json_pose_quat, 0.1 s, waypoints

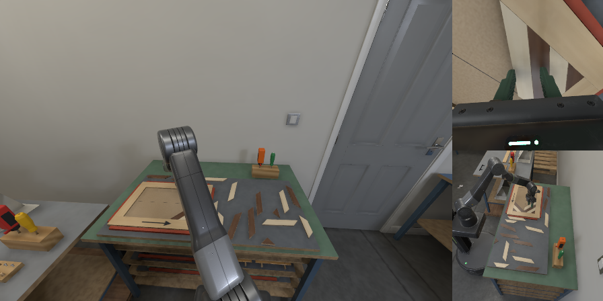R 594 290 858, 0 0 -100, 70 -71 0, 39. Base. Camera -77 9 1517, 88 6 -47, 7 -100 0
{"arm": {"position": [0.594, 0.290, 0.858], "rotation": [0.001, 0.926, 0.378, 0.001], "gripper": 0.039}, "base": [0.000, 0.000, 0.000]}

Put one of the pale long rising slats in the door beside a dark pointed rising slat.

{"arm": {"position": [0.597, 0.248, 0.871], "rotation": [0.002, 0.922, 0.386, -0.001], "gripper": 0.040}, "base": [0.000, 0.001, 0.000]}
